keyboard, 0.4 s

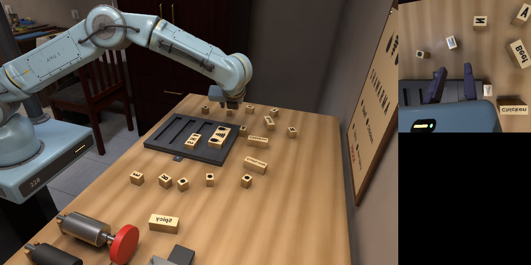R 114 379 759, 15 80 58, 97 0 -26, 34. Base. Camera 449, -1 54 84, 100 1 0

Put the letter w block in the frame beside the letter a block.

> d105 f3 s38 i7 e39 l5
